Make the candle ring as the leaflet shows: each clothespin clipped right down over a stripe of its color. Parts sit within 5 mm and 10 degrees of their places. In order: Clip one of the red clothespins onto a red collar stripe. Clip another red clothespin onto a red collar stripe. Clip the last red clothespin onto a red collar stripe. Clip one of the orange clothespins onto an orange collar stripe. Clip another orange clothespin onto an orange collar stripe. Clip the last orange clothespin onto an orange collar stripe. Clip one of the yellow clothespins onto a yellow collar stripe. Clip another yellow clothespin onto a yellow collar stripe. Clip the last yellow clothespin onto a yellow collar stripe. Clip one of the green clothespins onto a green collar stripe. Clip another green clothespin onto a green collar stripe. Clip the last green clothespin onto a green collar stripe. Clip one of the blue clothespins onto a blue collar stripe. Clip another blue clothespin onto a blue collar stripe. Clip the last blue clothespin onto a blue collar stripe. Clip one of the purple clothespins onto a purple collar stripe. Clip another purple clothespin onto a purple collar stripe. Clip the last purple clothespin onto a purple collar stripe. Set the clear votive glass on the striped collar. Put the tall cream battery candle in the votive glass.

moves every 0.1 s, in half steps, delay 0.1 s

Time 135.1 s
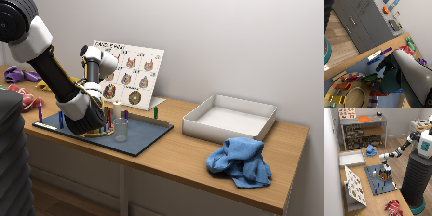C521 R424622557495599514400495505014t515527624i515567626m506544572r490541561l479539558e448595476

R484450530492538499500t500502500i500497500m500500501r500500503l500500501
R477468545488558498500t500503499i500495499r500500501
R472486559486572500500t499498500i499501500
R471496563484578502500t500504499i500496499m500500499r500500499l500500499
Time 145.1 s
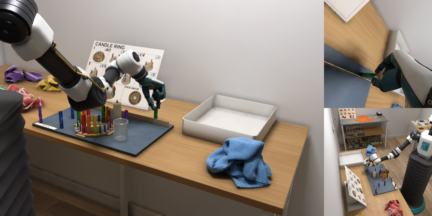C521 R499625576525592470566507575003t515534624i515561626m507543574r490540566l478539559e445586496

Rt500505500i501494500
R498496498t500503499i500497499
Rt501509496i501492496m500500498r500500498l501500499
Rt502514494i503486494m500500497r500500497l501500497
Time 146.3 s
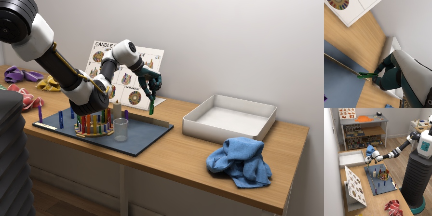C521 R494612573530592473557506582000t515539623i517556625m507544567r490540559l479539554e447587492

R431460458502458498500
R426466455502454498500t502512496m500501498r500501499l500501499
R418472450504450501500
R411476445504446501500
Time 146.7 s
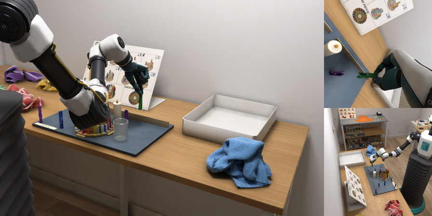C521 R482605565537592485532503595000t515540624i517556625m507544564r490541557l479540552e450593480

R406480438506440501500m500501499r499501499l500501499
R396482433506434501500
R391488430506430503500
R388492432506430503500
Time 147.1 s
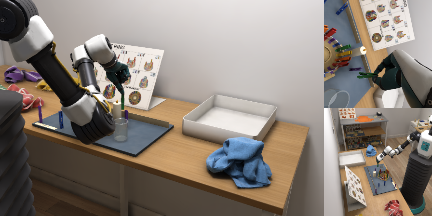C521 R464602554540592504493499600000t515540624i517556625m507545563r490542556l478541551e456595462

R401500440505438505500
R425504457503454505500
R453506475501472504500
hold
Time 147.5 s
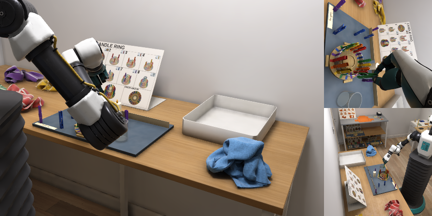C521 R448602544534592521458495590000t515540624i517556625m507545563r489542556l478541551e465589445

hold
hold
R495498503
hold
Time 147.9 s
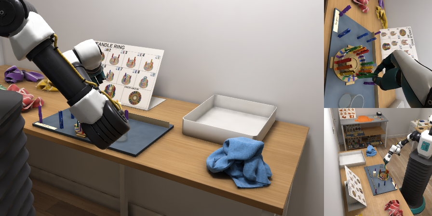C521 R446602544533592522455495589000t515540624i517556625m507545563r489542556l478541551e467587443

Rt503511496r500501499l500501500
hold
hold
R495498503
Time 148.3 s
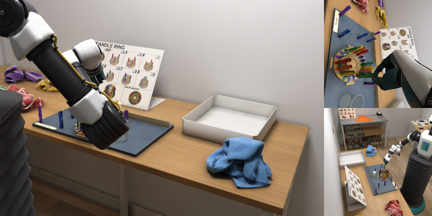C521 R446602544533592522455495589000t516539624i517556625m507545563r490543556l478542551e466587443

R495500505
hold
hold
R496498501
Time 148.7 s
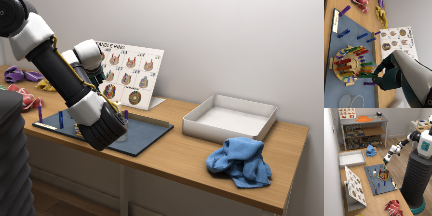C521 R446602544533592522455495589000t516539624i517556625m507545563r490543556l478542551e465589443

hold
R496500501
R496518501496498497500
R498538502493498495500
R496554501493498495500
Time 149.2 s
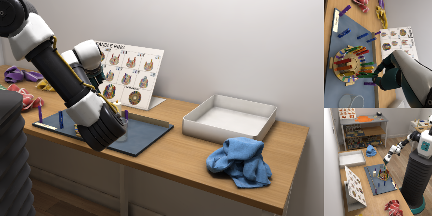C521 R446603544533592522455495589000t516539624i517556625m507545563r490543556l478542551e463590443

R496556501494498497500
R496546499
R498530500
R498520500
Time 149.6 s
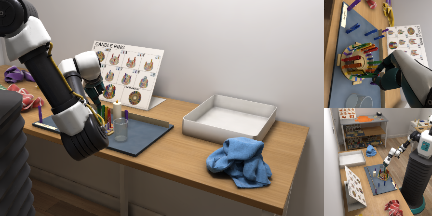C521 R446614544535592518453500588000t516539624i517556625m507545563r490543556l478542551e453596442

R498520502
R498532502
R496540501
R496534499
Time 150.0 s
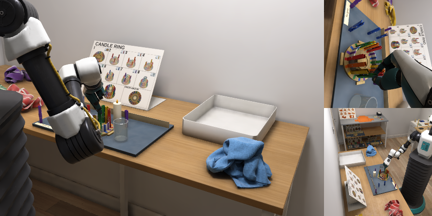C521 R446618544535592518453500588000t516539624i517556625m507545563r490543556l478542551e450598441

hold
hold
Rt502509496i501489496
Rt501504499i500496499
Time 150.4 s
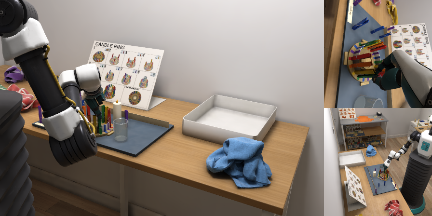C521 R446623544535592518453500588000t516540624i517556625m507545563r490543556l478542551e447599439

Rt500499500i500501500
Rt500498500i500503500
Rt500496500i500504500
Rt500491500i499508500m500500503r500499502l500500502
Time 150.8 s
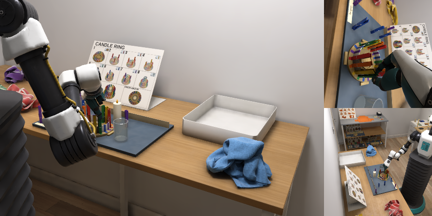C521 R446623544535592518453500588000t516537624i516559625m507545563r490543556l478542551e447599439

Rt500491500i499507500m500498507r500498506l501498505
Ri499504500m500497506r500499505l501497506
R498496502m499499506r501497504l501499503
R498484502m499501504r500498504l500500502
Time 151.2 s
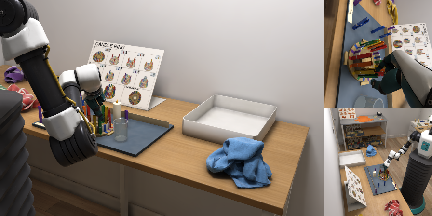C521 R446623544535592518453500588012t516528624i516566625m507543569r490541561l478540555e447599439

R497472504500502500500t500502501i500498500m500501505r500499505l501499503
R491464519497516504500t500504500i500496499m500500502r500501503
R482466540495532507500t500502500i500498500m500500502r500501502
R471474565492552515500t500504499i500495499m499500500r500501500
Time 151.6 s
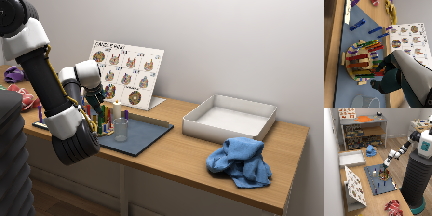C521 R446619545535592517456500590011t516529624i515565625m506544574r490540566l479539559e447599442

R462484582491566519500t499499500i499500500m500500501
R457492593493576523500
R456494595495578523500i500502501
R459496593499580522500
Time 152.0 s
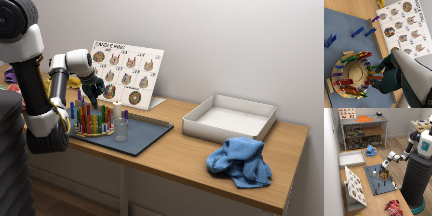C521 R440616558526597500494501600009t515530624i515563625m506543574r490540566l479539559e421606465

R461496591503582523500
R461498589507582523500
R461500589511582522500
R459502587513582520500
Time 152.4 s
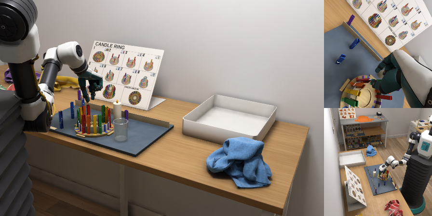C521 R432616575507599491545505589010t515529624i515564626m506543574r490540566l479539559e406599486

R458502583516580518500
R461502575518574515500
R464504568518568513500
R473504549515552508500
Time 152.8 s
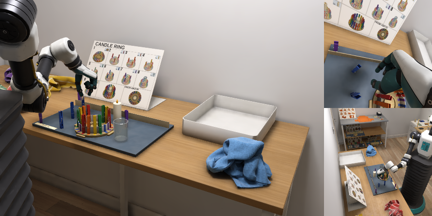C521 R423617592492600501583506556010t515529624i515564626m506543574r490540566l479539559e399589501

R481502532509534505500
R490502515506516503500
hold
hold
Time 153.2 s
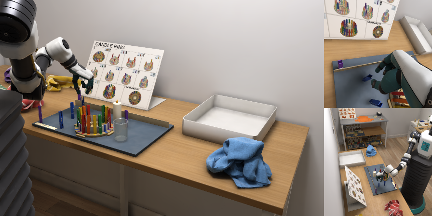C521 R420618600489599510594507533010t515529624i515564626m506543574r490540566l479539559e397583507

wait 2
R498496498
R499494496
R501494494
hold
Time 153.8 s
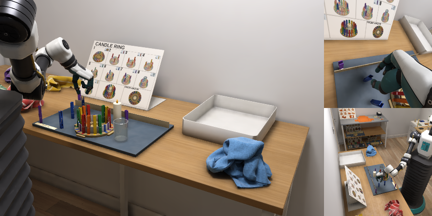C521 R420618600489599510594507533010t515529624i515564626m506543574r490540566l479539559e397583507

hold
hold
R496506499
R494514503
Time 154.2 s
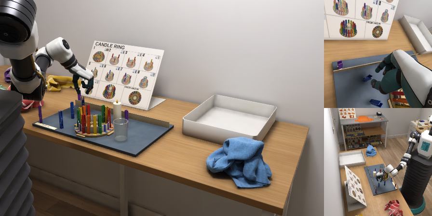C521 R420618600489599510594507533010t515529624i515564626m506543574r490540566l479539559e397583507

R491524505
R493528505502502500500t500505500i500494500
R495524503
R498514500i500493499
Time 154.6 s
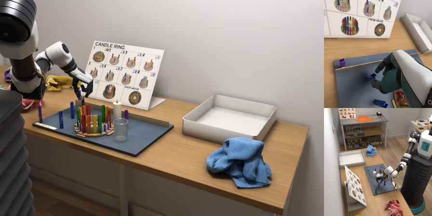C521 R419624601489599511594507532006t515531624i515561626m506543574r490540566l479539559e397583507

R498504498t500504500i501493500
hold
Rt500502499i500497498
Rt501508497i501492496m500500498r500500498l500501499
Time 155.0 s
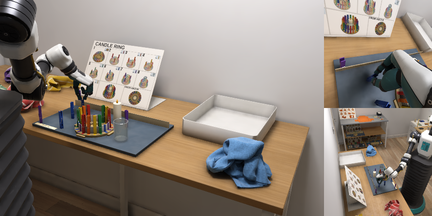C521 R419625601489599511594507532001t515534625i516556627m506543575r490540566l479539559e397583507

Rt502514495i503487494m500500497r500500497l501500497
R498494500t502515495i503486494m500500497l501500497
R498486500500498500500m500500497r500500497l501500497
R501474496500494500500m500500497r500500497
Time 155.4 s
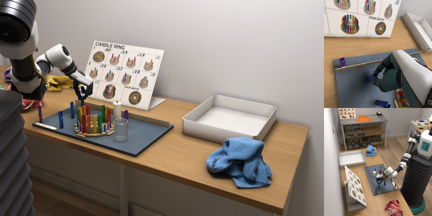C521 R419625601489599511594507532000t515537623i518555625m506544571r490540563l479539556e397583507

R508460483500484498500i501487495m500500497l500500498
R521454469501472496500m500500497r500500497l500500498
R530452456503458494500
R535454450503450494500m500500497r500501497l500501498
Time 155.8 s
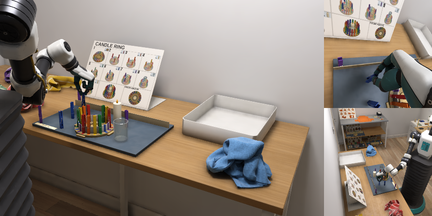C521 R421618598489599510590505544000t515537623i517554625m506544568r490540559l479539554e398586504

R540456445503446496500
R545456442505442495500m500500497
R548456434505436495500r499501499l500501499
R550454430507432495500
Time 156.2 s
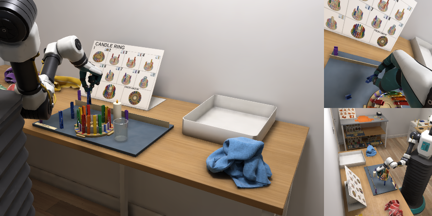C521 R430610588489599509568501573000t515537623i516554625m506544565r490541557l479540552e405594494

R550454430506432497500m500501498r500501499l500501499
R547460436506436497500
R535472450504452499500
R521484469502470498500r499501499
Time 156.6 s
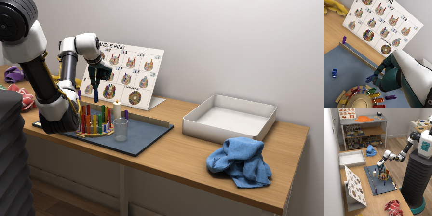C521 R439603575489599508531496595000t515537623i516554625m506545563r490542556l478541551e427600482

R506492485502486500500
hold
hold
hold
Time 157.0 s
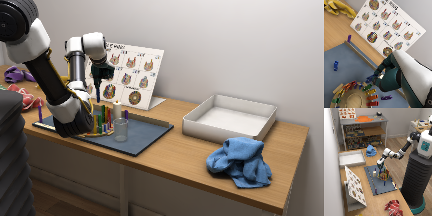C521 R441602572488599509522494597000t515537623i516554625m506545562r489543556l478541551e439599477

hold
hold
R498520500494504501500
R498544500490506501500
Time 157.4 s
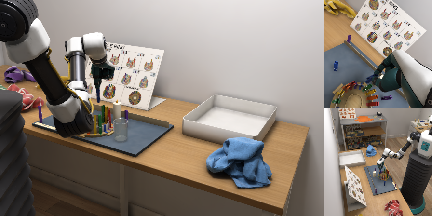C521 R441602572488599508522495597000t515537623i516554625m506545562r489543556l478541551e439599477

R496560499490508501500
R496558499492506499500
R498544498
R498530498
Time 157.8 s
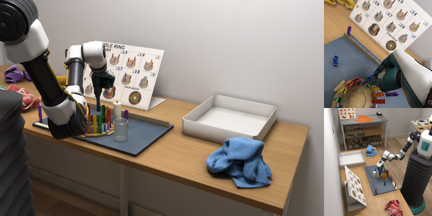C521 R441613572488599502527501596000t515537623i516554625m506545562r489543556l478541551e435600476

R498520498
R498520500
R498530500
R498538500
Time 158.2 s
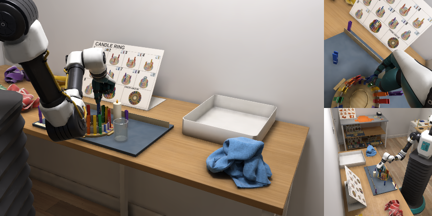C521 R441618572488599502527501596000t515537623i516554625m506545562r489543556l478541551e434601474

R496530497
R496512497
hold
hold
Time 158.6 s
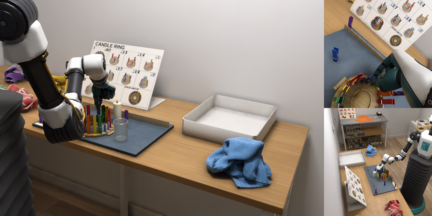C521 R441623572488599502527501596000t515537623i516554625m506545562r489543556l478541551e433602472

Rt501506499i501494498
Rt500499500i500499500
Rt500498500i500502500
Rt500497499i499503499
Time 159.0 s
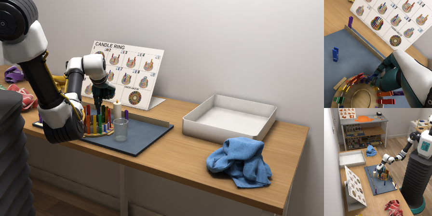C521 R441623572488599502527501596000t515535624i516556625m506545562r489543556l478541551e432602472

Rt500493500i499509499m500500502r500499502l500499501
Rt500491501i499510500m500497504r501497503l501497503
Rt500495501m500500506r500498506l501498505
Ri499502501m500500504r500499504
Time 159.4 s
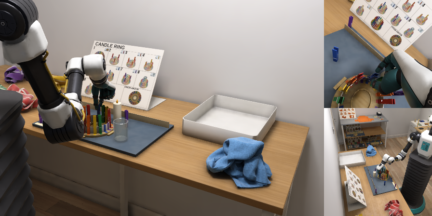C521 R441623572488599502527501596012t515527624i515565625m507543565r490540558l478539553e432602472

R498492500m500500507r500500503l500500502
R498482500i500499500r500500502l500501503
R496464501500500502500t501503500i501497499m500500505r500500504l500500504
R489444505501498506500t501509498i501493498m500501500r500500502l501500502
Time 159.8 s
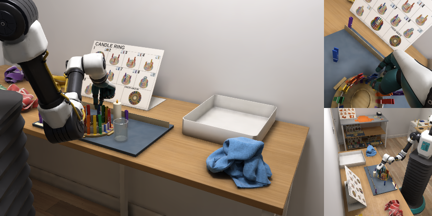C521 R441622572488599502527501596013t515527624i515566625m507543573r490540563l478539557e433602473

R466446515501492518500t500502500i500498500m500501501r500500502l501500501
R433470533503486535500t500505499i500494499m500500499r500501500l500500499
R411494546504482545500t501509497i502489497m500500497r500500497l500500497
R406510547502482547500t500497501i500502501m499500501r500500501l500500501
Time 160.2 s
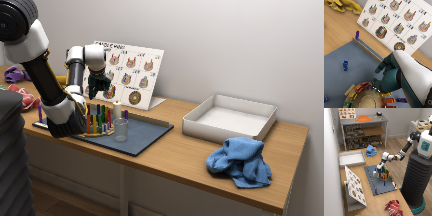C521 R433614576473596502521503598004t515533623i516560624m507544573r490540565l479539558e434600478

R422514537500486540500i499507502
R446516525500490528500r500500502l500500502
R470510512502496516500m500500501r500500501
R487504504
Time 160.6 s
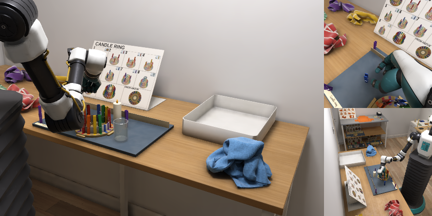C521 R419617583451587499511507599009t515530624i516563625m506544574r490540566l478539559e431599483

hold
hold
R498498498500500500500
R496498499
R488506500
